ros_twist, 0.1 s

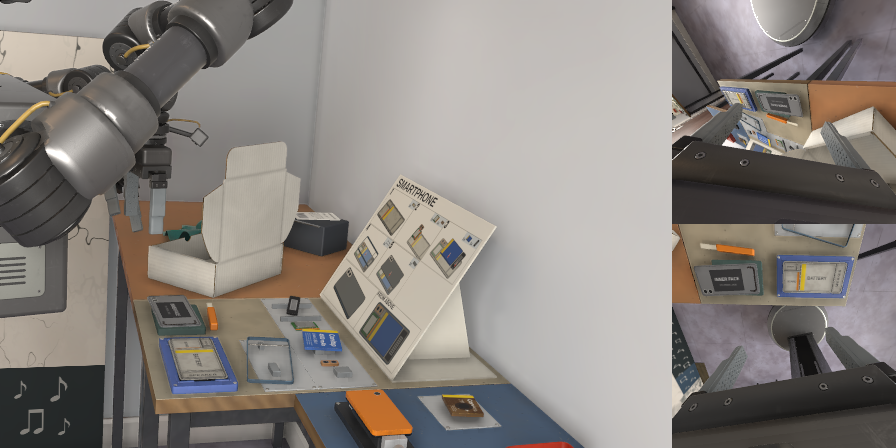R 311 57 1028, 0 0 -100, 0 -100 0, 110. L 377 339 955, 1 -59 -81, 60 65 -47, 110. Camera -146 -1227 1366, 52 82 -23, 85 -52 9

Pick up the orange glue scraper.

right_twist: {linear: {x: 0.000, y: 0.000, z: 0.000}, angular: {x: 0.00, y: 0.00, z: 0.00}}
right_gripper: {position: 0.110}
left_twist: {linear: {x: 0.035, y: -0.099, z: 0.022}, angular: {x: 0.08, y: -0.19, z: -0.67}}
left_gripper: {position: 0.110}
